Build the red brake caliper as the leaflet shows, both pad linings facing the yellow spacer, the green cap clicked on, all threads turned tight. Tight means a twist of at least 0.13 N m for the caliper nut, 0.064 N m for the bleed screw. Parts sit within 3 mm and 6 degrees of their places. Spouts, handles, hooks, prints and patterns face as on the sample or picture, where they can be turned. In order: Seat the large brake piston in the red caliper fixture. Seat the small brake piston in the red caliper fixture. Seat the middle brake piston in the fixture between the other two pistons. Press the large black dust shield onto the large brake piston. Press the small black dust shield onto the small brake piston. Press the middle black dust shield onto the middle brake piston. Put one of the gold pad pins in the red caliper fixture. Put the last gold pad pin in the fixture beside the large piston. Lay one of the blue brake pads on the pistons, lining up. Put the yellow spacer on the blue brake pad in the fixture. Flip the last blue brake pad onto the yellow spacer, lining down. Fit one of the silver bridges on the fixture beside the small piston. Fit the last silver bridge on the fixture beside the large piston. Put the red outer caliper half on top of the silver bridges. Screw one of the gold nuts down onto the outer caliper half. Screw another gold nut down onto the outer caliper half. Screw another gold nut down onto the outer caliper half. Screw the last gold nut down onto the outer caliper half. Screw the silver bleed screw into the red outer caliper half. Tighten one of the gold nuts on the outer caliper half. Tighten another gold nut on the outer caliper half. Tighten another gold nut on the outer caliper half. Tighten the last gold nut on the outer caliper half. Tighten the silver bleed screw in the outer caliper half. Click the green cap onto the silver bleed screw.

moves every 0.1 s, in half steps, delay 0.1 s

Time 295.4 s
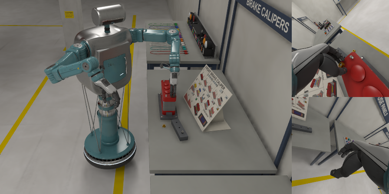C532 R458684542500600500582500443059t515510625i524584625m506584625e379664585 L545722628500600500499500600022t514471624i524434625m506433625e552659723

L528498461
L557502482
L567502506
L557504531t492497500i500499501
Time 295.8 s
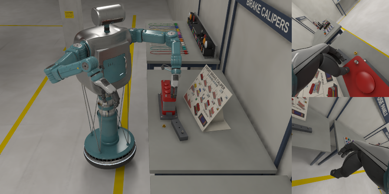C532 R458684542500600500582500443059t515510625i524584625m506584625e379664585 L551721624499600501499499600027t527477625i524435625m506435625e551661719

L530506544t488494500
L474504536t495496499
L439496520t499499500
L430500494i500502499e497482490
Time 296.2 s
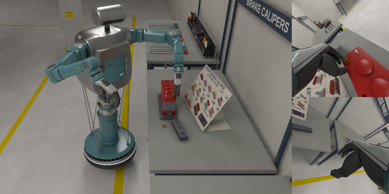C532 R459684542500600500582500443059t515510625i524584625m506584625e379664585 L551722631500600500499500600025t515471624i524428627m506435625e553661726

L445502473i500508498
L481504462
L528500461i500501500
L557502482i500499500
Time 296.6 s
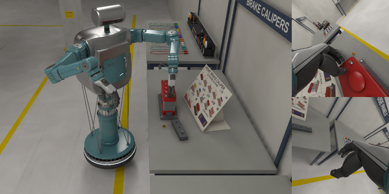C532 R458684542500600500582500443059t515510625i524584625m506584625e379664585 L547722624500600500499500600022t515472625i524436625m506435625e551660719

L567500506
L557502531
L529500543t488492498
L473502537e510484534
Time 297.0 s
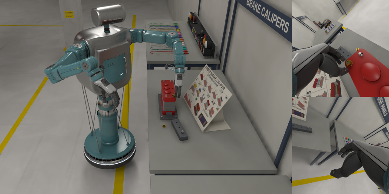C532 R459684542500600500582500443059t515510625i524584625m506584625e379664585 L556722627500600500499500600024t516473625i524434625m506435625e552662721

L439498520t500499499
L431500493t501501500i500502500
L445502473i500508499
L480504463
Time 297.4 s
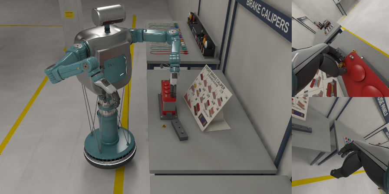C532 R458684542500600500582500443059t515510625i524584625m506584625e379664585 L545722628500600500499500600023t515471624i524434625m506433625e552659723

L525500461i500501500
L558502480
L567500506
L555502529t492496500
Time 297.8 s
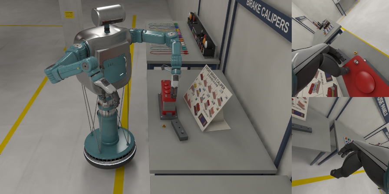C532 R458684542500600500582500443059t515510625i524584625m506584625e379664585 L552722624499600501499499600028t526478625i524435625m506435625e551662719

L528500540t488492499e513492541
L473502537t496496500
L440496521t499499500
L430500494
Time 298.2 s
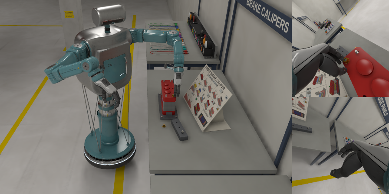C532 R459684542500600500582500443059t515510625i524584625m506584625e379664585 L553722631500600499498501600024t514471624i524429627m506435625e553661725

L446502476502494501500t501501500i500508498
L478504479502462501500e493512475
L531498490500424500500i500501500e497522488
L540500499500400500500e493532478
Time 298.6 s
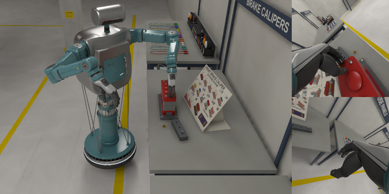C532 R458684542500600500582500443059t515510625i524584625m506584625e379664585 L546722627500600501480499598021t515472624i524436625m506435625e552660722

L523500499500388500500
L504498498498384499500i500499500
L500498497500386497500
L498500499501418498500
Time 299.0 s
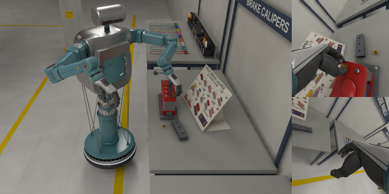C532 R458684542500600500582500443059t515510625i524584625m506584625e379664585 L550722627499600500416500554022t515472624i524435625m506435625e549665714

L497500500501462498500
L499500502
hold
L500500500500500500500
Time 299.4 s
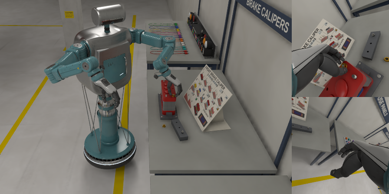C532 R458684542500600500582500443059t515510625i524584625m506584625e379664585 L550722627500600500405500530022t515472624i524434625m506435625e545666706

hold
hold
L499502502500494500500t500496500i500504500m500503500
L499504502500488500500t500495500i500505500m500504500
Lt500495500m500504500
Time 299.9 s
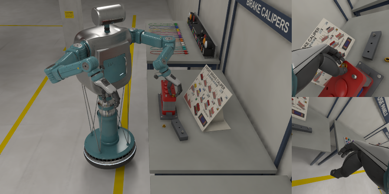C532 R458684542500600500582500443059t515510625i524584625m506584625e379664585 L550722627500600500403500526018t515470625i524437625m506437625e544666705

Lt500500499i500505500m500504500
Lt501490497i499504499m500503499
L500502500500502500500t502479492i498508496m499507496
L500500500500520500500t502481494i498506497e510492514
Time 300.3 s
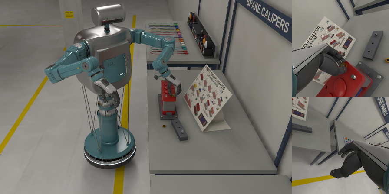C532 R458684542500600500582500443059t515510625i524584625m506584625e379664585 L550722627500600500403500525012t515468624i524441625m506440625e544666705

L502500501500542500500t502480493i499507497m499509496
L502500501500562500500t502474489i498511496m500512494
L503498500499572502500t500470486i498513495m500514493
L501498498499576502500t499467484i497515494m500514493e523496553
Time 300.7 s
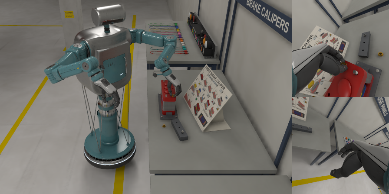C532 R458684542500600500582500443059t515510625i524584625m506584625e379664585 L550722628500600500420500560009t521465623i523441624m505441624e549666713

L501498498500574500500t496467484i497516493
L501498498500568500500t493470485i498516493
L501498498499558502500t492473487i499515494m500512494
L501498498499534502500t490476488i499514494m501511494
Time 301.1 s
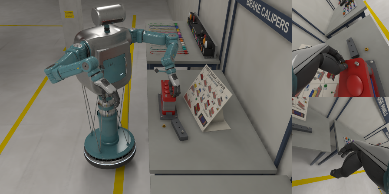C532 R458684542500600500582500443059t515510625i524584625m506584625e379664585 L550722628500600501457500590007t523463623i524441624m505442624e552666721

Lt489478490i498512495m501509495
L501498498500504500500t488480491i497510496m501508496
Lt487481491m501507496
Lt486481492i498509497
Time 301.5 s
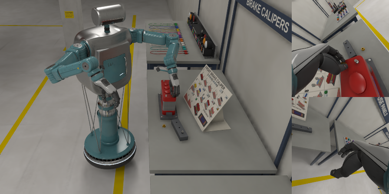C532 R458684542500600500582500443059t515510625i524584625m506584625e379664585 L550722628501600501462500592007t523464623i524441624m505441624e552666722

L501498498499500502500t486482492m501508496
Lt486480491i498511496
Lt486479490
Lt494489496i499505498m500505498
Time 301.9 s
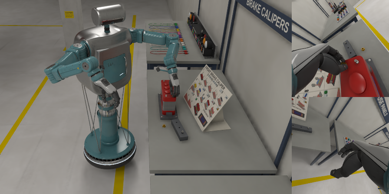C532 R458684542500600500582500443059t515510625i524584625m506584625e379664585 L550722628500600500461500592008t522464623i524441624m505441624e552666722

L501496498t501500500i501500500m500501500
Lt500501500i501499500m500499500
Lt500502500i500498500m500498500
L500490503t499502500i500497500m500497500
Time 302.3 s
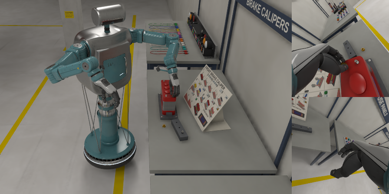C532 R458684542500600500582500443059t515510625i524584625m506584625e379664585 L550722628500600500462500592012t523467624i524440625m505440624e552666722

L503476507t499502500i500497500m500496500
L507468525500502500500t497509500i500491500m500491500
L514468549500504500500t495509501i500492501m501491501e513478551
L521478577500506500500t495508501e515482575
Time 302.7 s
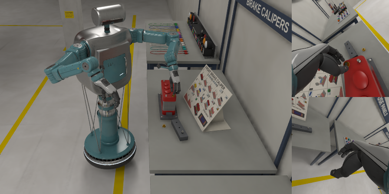C532 R458684542500600500582500443059t515510625i524584625m506584625e379664585 L551717631500600500463500593022t521471624i524434625m505434624e553664725

L527488593502508501500t496504501i500497501
L530498600502510501500t497502500
L530502603500510500500m500499500
L530510603500510500500
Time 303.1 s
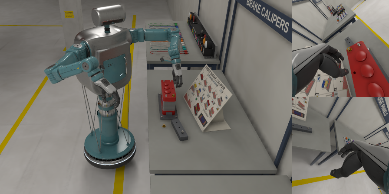C532 R458684542500600500582500443059t515510625i524584625m506584625e379664585 L557715650500600500468500595033t516477624i524429626m506429625e555662743

L528516601502512501500
L528526596502510501500
L527536590502510501500
L523538578500508500500e476506569
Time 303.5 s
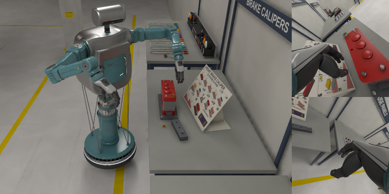C532 R458684542500600500582500443059t515510625i524584625m506584625e379664585 L563720674500600500476500597033t516477624i524429626m506429625e551665769

L517534559e481502548
L510524537
L506512516
hold
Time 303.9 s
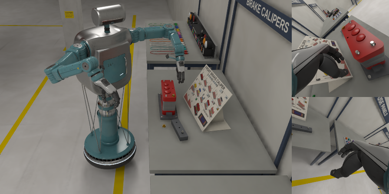C532 R458684542500600500582500443059t515510625i524584625m506584625e379664585 L566725682500600500478500598033t516477624i524429626m506429625e548666776

hold
hold
B500504500
B498516500
B496531500
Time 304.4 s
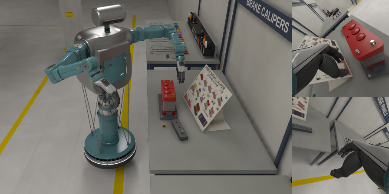C532 R460685543500600501582500443059t515510625i524584625m506584625e381664587 L567725684500600500478500598033t516477624i524429626m506429625e550666778

B494544500
B493552500
B493554500
B494550500
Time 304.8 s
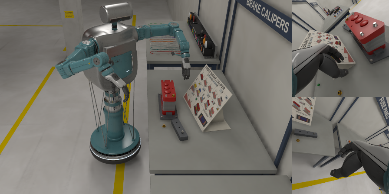C532 R473684561500600500582500443059t515510625i524584625m506584625e394664604 L581725702500600500478500598033t516477624i524429626m506429625e563666795

B495541500
B496528500
B498512500
hold
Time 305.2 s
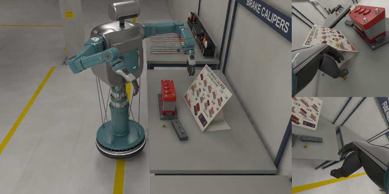C532 R482684572500600500582500443059t515510625i524584625m506584625e402664614 L589725713500600500478500598033t516477624i524429626m506429625e571666805

hold
hold
hold
hold
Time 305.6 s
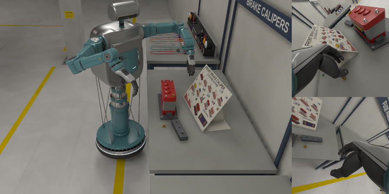C532 R481684571500600500582500443059t515510625i524584625m506584625e402664614 L589725712500600500478500598033t516477624i524429626m506429625e571666805

hold
L518512498
L539524501500502500500
L562540500500504500500
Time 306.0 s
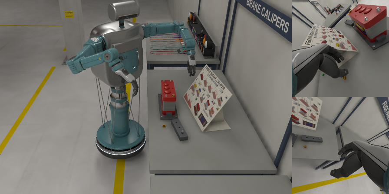C532 R481684571500600500582500443059t515510625i524584625m506584625e402664614 L592728712500600500478500598033t516477624i524429626m506429625e571666804

L577550499500506500500
L584556499500506500500
L579556500498506499500
L554554499
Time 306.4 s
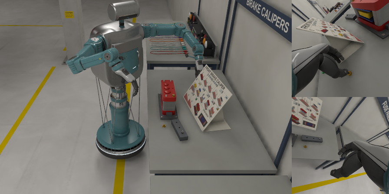C532 R481684571500600500582500443059t515510625i524584625m506584625e402664614 L609739711499600500483500598033t516477624i524429626m506429625e574671796

L529548501501502498500
L512530501
hold
hold
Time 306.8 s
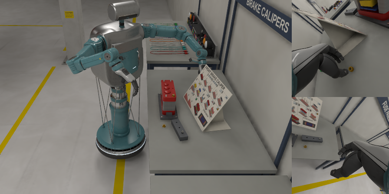C532 R481684571500600500582500443059t515510625i524584625m506584625e402664614 L613745712500600500484500599033t516477624i524429626m506429625e575674793

hold
L501518498
L501538498
L501550498
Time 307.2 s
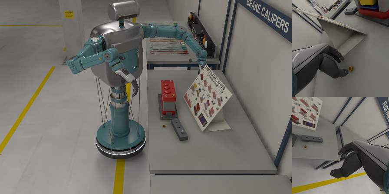C532 R481684571500600500582500443059t515510625i524584625m506584625e402664614 L613749712500600500484500599033t516477624i524429626m506429625e575676791

L501550498
L500546500e500516486
L500538500
L500522500
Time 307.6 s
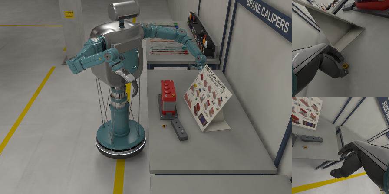C532 R481684571500600500582500443059t515510625i524584625m506584625e402664614 L613758711500600500484500599033t516477624i524429626m506429625e575679789

hold
hold
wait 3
Lt500495500i500506500m500505500
L500502500
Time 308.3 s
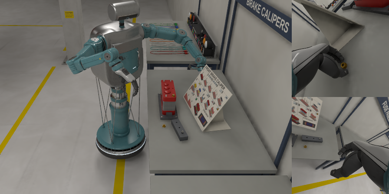C532 R481684571500600500582500443059t515510625i524584625m506584625e402664614 L613760711500600500484500599033t516477624i524429626m506429625e575680788

Li500507500
Lt499496500i500507499m500505500
Lt499496500i500507500m500505500
Li500506500m500505500
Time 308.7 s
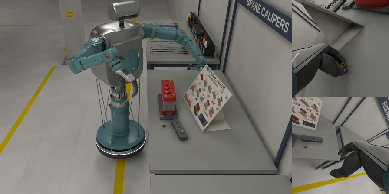C532 R481684571500600500582500443059t515510625i524584625m506584625e402664614 L613760711500600500484500599020t515472624i524438625m506435625e575680788

Lt500496500i500505500m500505500
Lt500496500i499506500m500505500
Lt500501500i499501499m500505500
Lm500505500
